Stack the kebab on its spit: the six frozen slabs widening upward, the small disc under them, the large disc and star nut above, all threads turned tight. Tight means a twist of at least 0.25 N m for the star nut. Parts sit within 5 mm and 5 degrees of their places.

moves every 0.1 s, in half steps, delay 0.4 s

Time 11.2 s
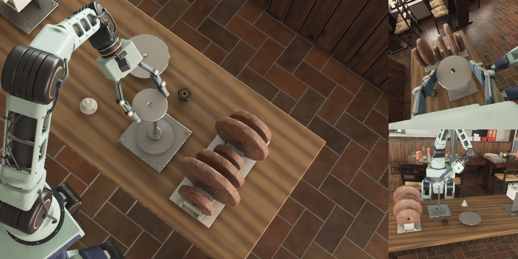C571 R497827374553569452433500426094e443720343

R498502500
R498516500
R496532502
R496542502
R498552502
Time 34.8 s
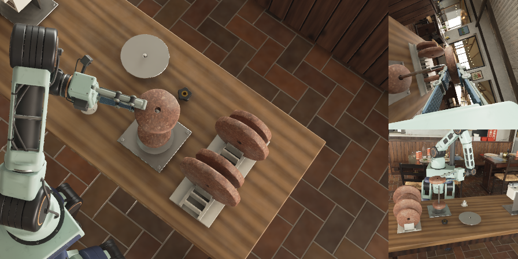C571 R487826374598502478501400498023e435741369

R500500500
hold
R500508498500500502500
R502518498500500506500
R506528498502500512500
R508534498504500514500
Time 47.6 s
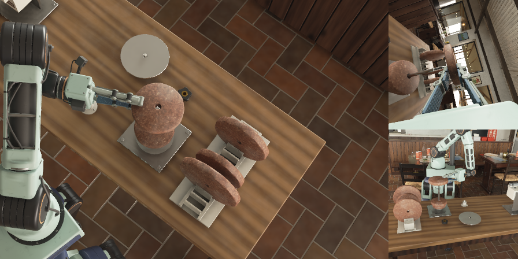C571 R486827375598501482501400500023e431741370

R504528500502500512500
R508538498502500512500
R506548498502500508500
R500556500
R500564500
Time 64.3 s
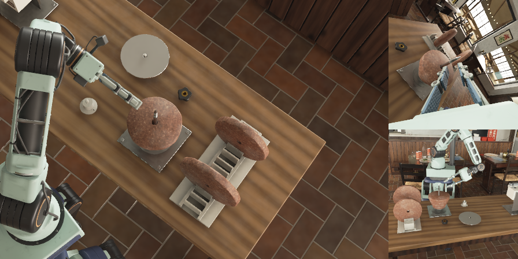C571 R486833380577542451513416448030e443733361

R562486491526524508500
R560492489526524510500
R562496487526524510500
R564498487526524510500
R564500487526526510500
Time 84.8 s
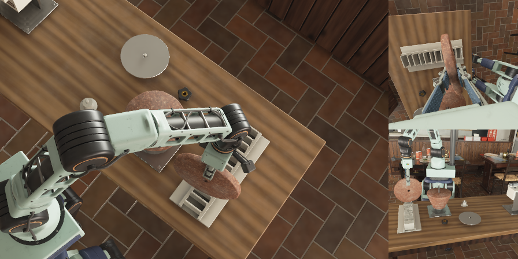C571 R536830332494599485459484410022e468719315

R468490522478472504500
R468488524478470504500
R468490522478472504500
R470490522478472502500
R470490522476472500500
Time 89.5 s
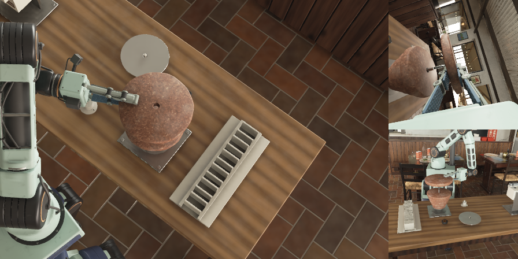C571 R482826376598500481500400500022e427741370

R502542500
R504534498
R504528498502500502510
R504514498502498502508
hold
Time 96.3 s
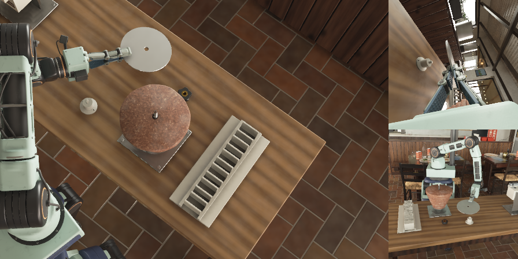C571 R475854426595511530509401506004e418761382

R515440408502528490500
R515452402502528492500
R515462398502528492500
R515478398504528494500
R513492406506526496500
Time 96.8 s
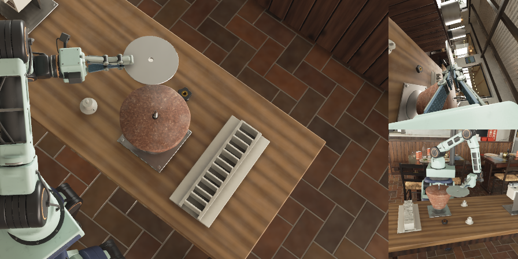C571 R478833405600503508502400505004e419747375

R511504426504522498500
R507510444504516498500
R502508470
hold
R500500500500502500500
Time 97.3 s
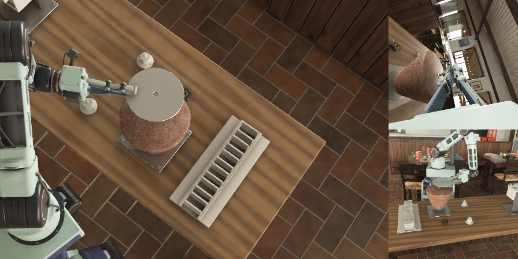C571 R482828380599500486500400501005e422742371

hold
R500500500500500498500
hold
hold
R500512496
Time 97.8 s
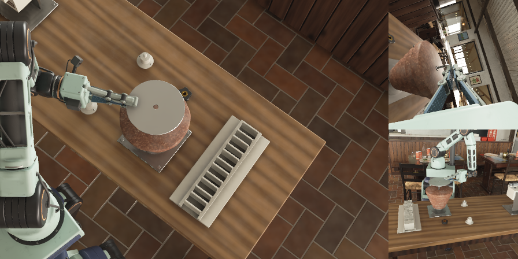C571 R482829377598501481501400500004e422742372

R500526494
R502528496500500506500
R502520500502500514500
R502508498504500520500
R500502498504500520500
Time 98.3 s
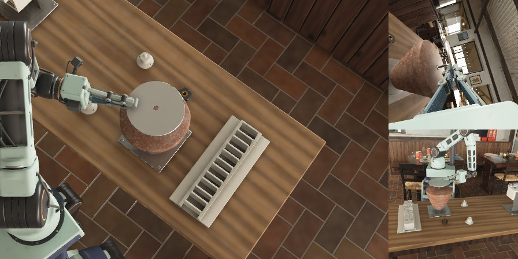C571 R482832376598500482500400500004e422745374

R500506500502500514500
R500514500502500506510
R500512502500500502508
R500504500
hold
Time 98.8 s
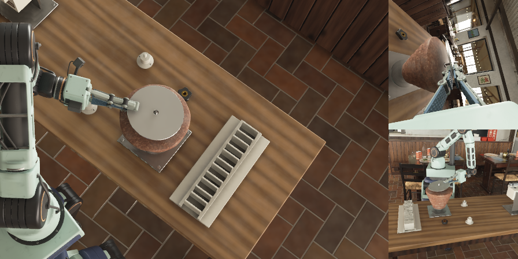C571 R483835376597517482516401497004e426738368

hold
hold
R482500504
R466502506
R460506508
R468508506
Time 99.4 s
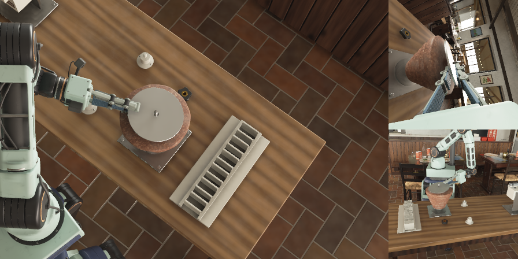C571 R483837376597518482517402497014e426739369

R472502506
R470496506
R478490512506504506500
R496488518510508512500
R516484532514512518500
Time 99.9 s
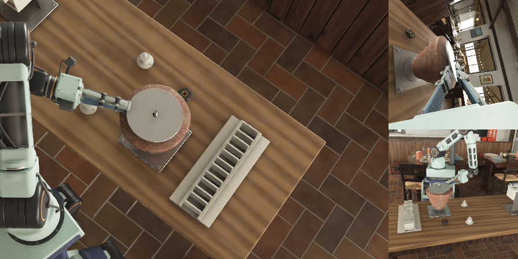C571 R475838377597517482517402497014e422741371

R528484546518516522500
R535486554520516524500
R539490558520516526500
R541494558520516526500
R543500558520516526500
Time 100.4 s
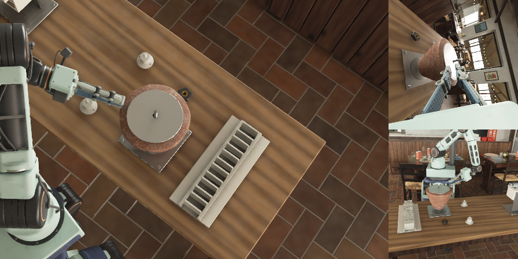C571 R473835383593529477526404488014e426734365

R545508554520516526500
R547516551520516526500
R550522547522516526500
R550528541522516524540
R548534535520514524540
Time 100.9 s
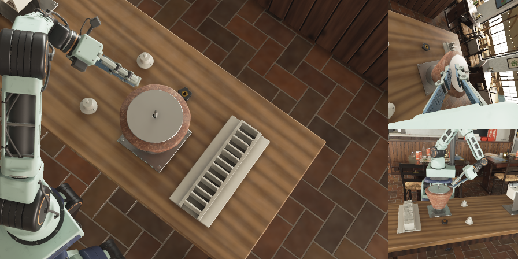C571 R484833398578555470544417465014e438731360

R548538531520514526540
R548542523522516526539
R546544514522518526500
R542548506520518526500
R540550502520518526500
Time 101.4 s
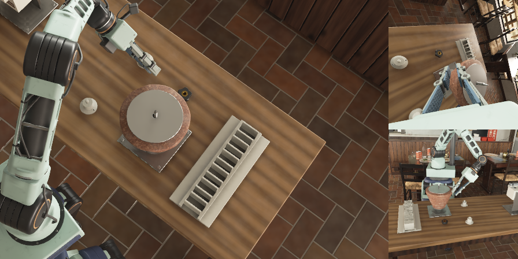C571 R498841410558576472555438444032e451735359

R538552498520516524500
R538552494522518524500
R536552490522518526500
R536552488520518526500
R534552490520518524500
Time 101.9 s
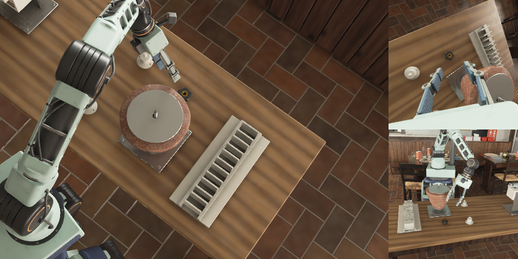C571 R509854412533592479555463425064e467740356

R532548490518516522500
R526538490516512518500
R520528494512510514500
R510516498
R502506498502502502500
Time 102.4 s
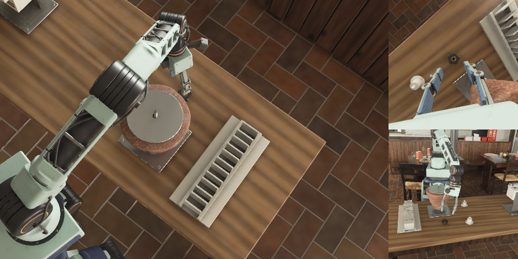C571 R519868410509599493546490412064e484749348

hold
hold
R502514498
R502530496
R500544498
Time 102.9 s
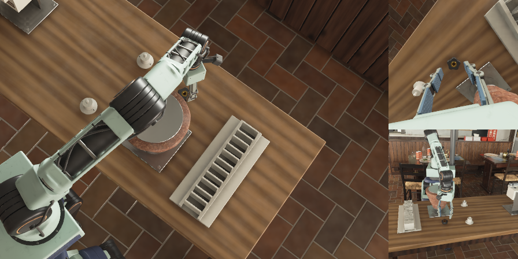C571 R522873408500600500541500409064e489752344

R500548500
R500542500
R500532498
R500518500
hold
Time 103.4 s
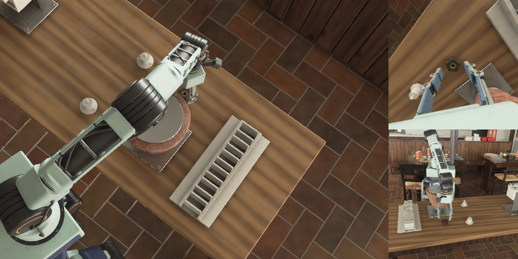C571 R522880408500600500542500409064e491757346

R500498500
R500498498500498500460
R500500500500500500460
R500500500500500500460
R500500500500500500460
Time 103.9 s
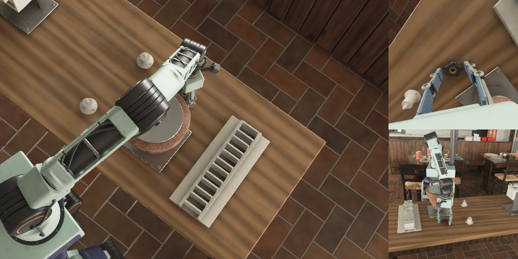C571 R522886408500600500542500409064e492760347

R500500500500500500460
R500500500500500500490
R500500500500500500490
R500500500500500500490
hold
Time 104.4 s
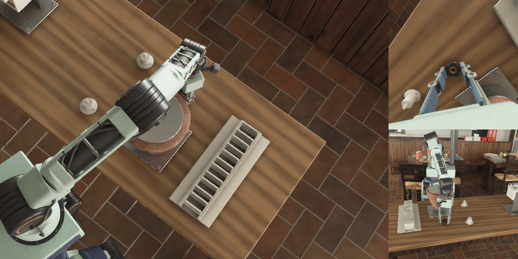C571 R522885408500600500542500409041e492760347

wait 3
R500484500
R500464500
R500440498
R500424496
R500406494
R498398490498502500500
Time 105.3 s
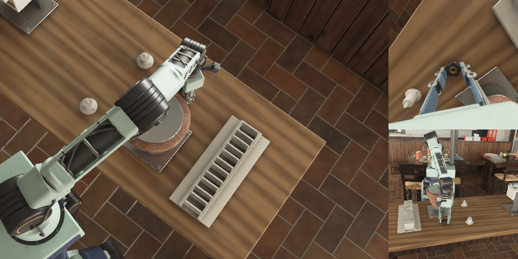C571 R522882408500600500542500409041e491757346

R500392484498504500500
R496394482
R492396474500502500500
R486400466500504500500
R473412452498504500500
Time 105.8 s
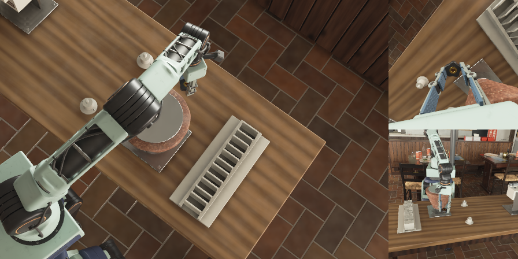C571 R522857406501600500540499409041e485743339

R459428440498504502500
R447440427498504502500
R443454421498504502500
R441468423500504502500
R443480427500504502500
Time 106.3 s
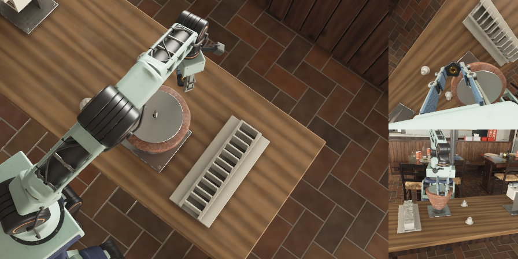C571 R516832395501600500538500407041e474726326

R453492441498504502500
R464502458
R482504480498502502500
R494502494
hold
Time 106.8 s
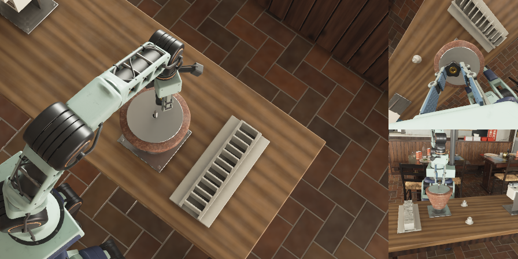C571 R501823375501600500534500406041e455712312

hold
R502508500
R504518498
R502526498
R500528500
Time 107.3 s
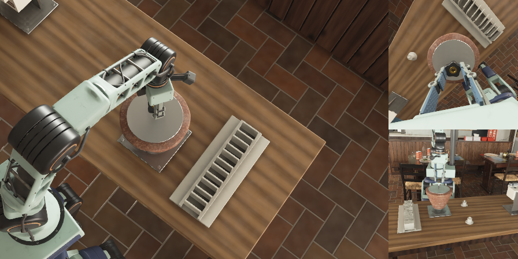C571 R499824373500600500533499406041e452712311

R500530500
R500532500
R502530502
R502524502
R500516502502500500500
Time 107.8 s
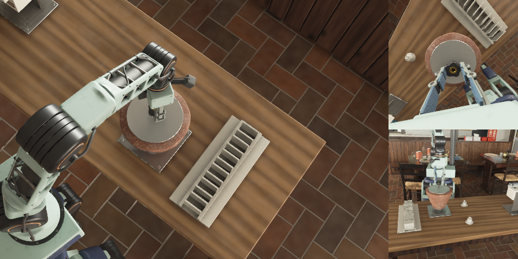C571 R499831372500600499533499406041e456713313

R502506502
hold
hold
R502506502502544500500
R502506502502590500500
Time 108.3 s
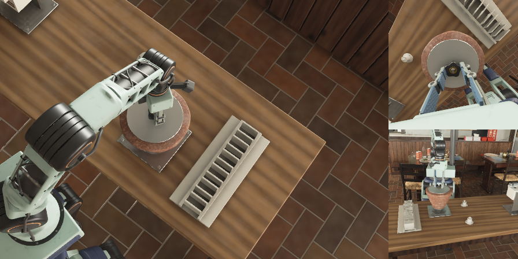C571 R499835372500600500533500406041e459714314

R502506502500608500500
R502506502500608500500
R502506502502608500500
R502504500502610500500
R502504500500610500500
R502504500500612500500
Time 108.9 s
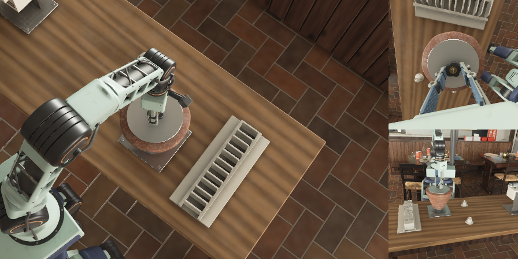C571 R499835372500600500463500407041e456714316

R502504500500612500500
R500504500500610500500
R500504500500608500500
R500504500500610500500
R500504500500608500500
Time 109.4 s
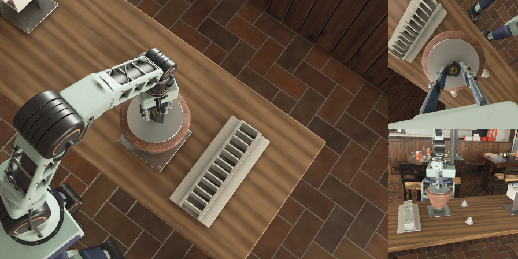C571 R499836373500600500401500483041e453713319

R498504500500610500500
R498504500500610500500
R498504500500612500500
R498504502500608500500
R498504502500608500500
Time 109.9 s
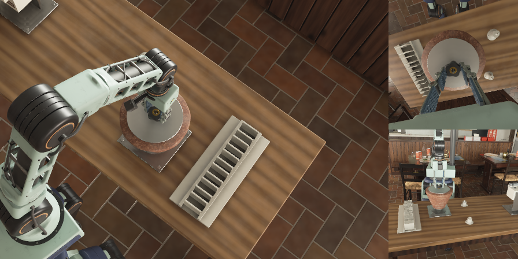C571 R500836372500600500433500574041e450713322

R498504502500610500500
R498504502500610500500
R498504502500610500500
R498504502500610500500
R498504504500610500500
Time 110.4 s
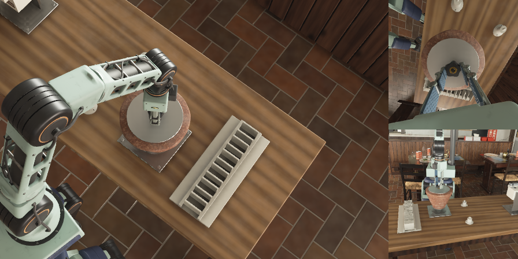C571 R500836372500600500528500596041e447713325

R498504504502610500500
R498504504502610500500
R498504504500608502500
R500504504502610500500
R500504504500602500513
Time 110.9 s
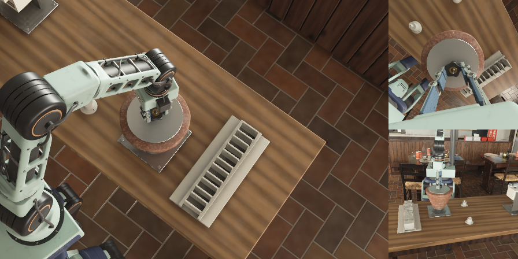C571 R499836372500600500596500526041e444713327

R500504504500564500500
R500502502500524500500
hold
R500500500502492500500
R500500500502454500500
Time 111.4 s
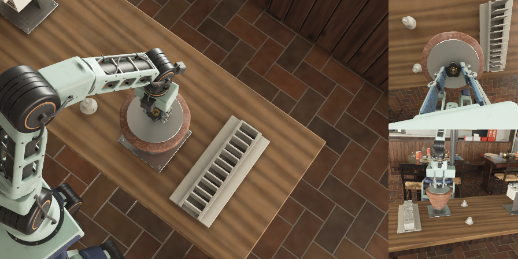C571 R500836373500600499582499443052e442714331

R500500500500414500500
R500500500500394500500
R500500500500392500500
R500498500500392500500
R500498500500392500500
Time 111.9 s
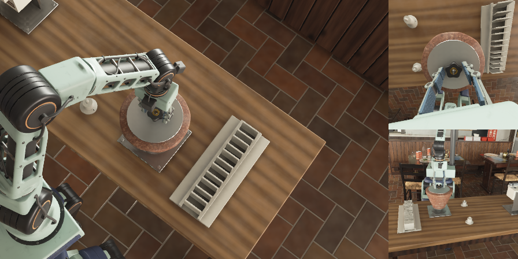C571 R499836372500600500596500471054e443713330

R500500500500390500500
R500500500500390500500
R500500500500392500500
R500500500500390500500
R500500500500392500500
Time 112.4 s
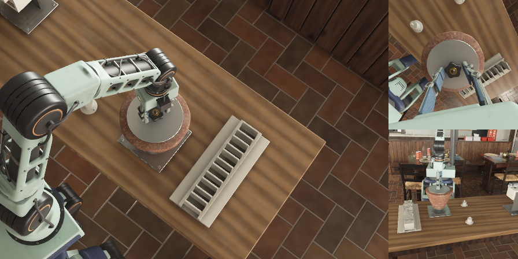C571 R499836373500600500575500567054e446713326

R500500500500392500500
R500500500500390500500
R500500498500390500500
R500500500500392500500
R500500500500392500500
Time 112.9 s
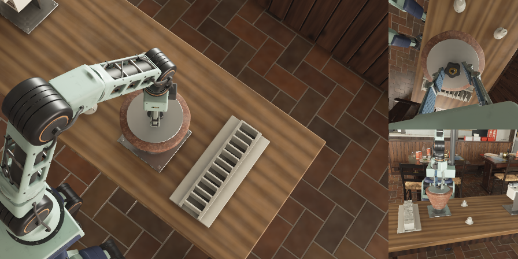C571 R499836373500600500483500599054e448713324

R500500500500392500500
R500500500500392500500
R500500500500392500500
R500500500500390500500
R500500500500390500500
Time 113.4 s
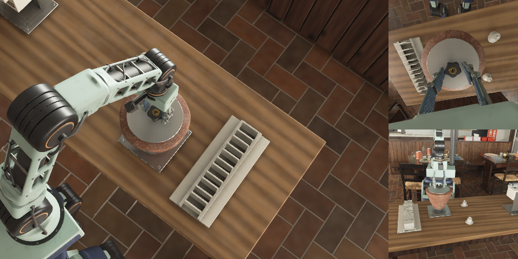C571 R499836372500600500407500536054e451713321

R500500500500392500500
R500500500500392500500
R500500500500390500500
R500498500500390500500
R500498500500392500500
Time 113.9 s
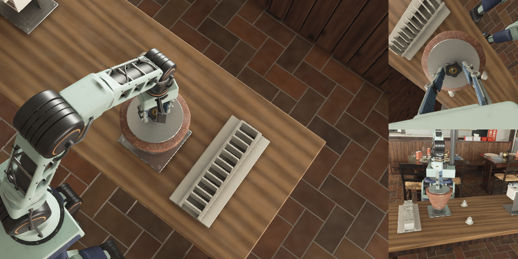C571 R499836373500600500420500440054e454713318

R500500500500392500500
R500500500500398500460
R500500500500434500460
R500500500500470500460
R500500502502492500460
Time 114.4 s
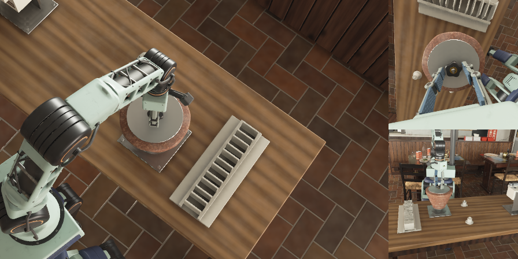C571 R499836373500600500510500401054e457714315

R500500502502498500490
R500500502500500500490
R500500502500500500490
hold
hold
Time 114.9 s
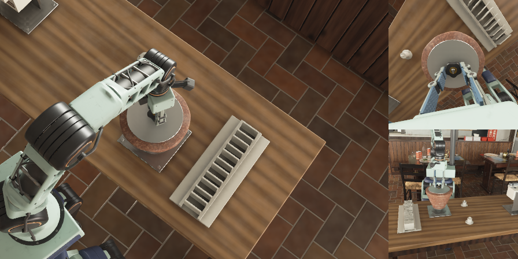C571 R499836372500600500541500409042e458714314

R500500500502546500500
R500500502500592500500
R500500502500608500500
R500500502500610500500
R500500502500610500500
R500500502500610498500
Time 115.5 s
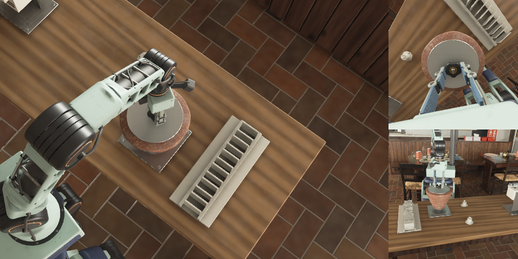C571 R499836372500600500518500402041e457714315

R500500502500610500500
R500500500500610500500
R500500500500610500500
R500500502500610500500
R500500502500610500500
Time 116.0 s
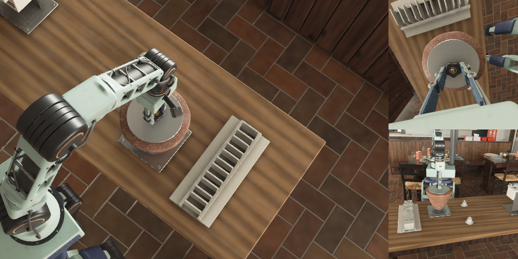C571 R499836372500600500426500433041e454713318

R500500502500610500500
R500500502500608500500
R500500502500610500500
R500500502500612500500
R500500502500608500500
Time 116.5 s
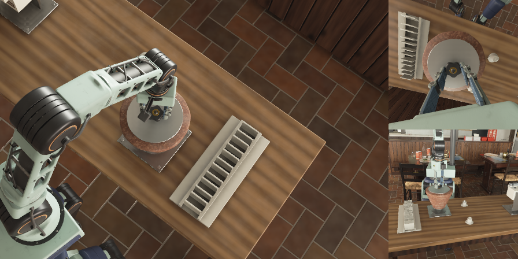C571 R499836372500600500404500530041e451713321

R500500502500608500500
R500500502500610500500
R500500502500610500500
R500500502500612500500
R500500502500610500500
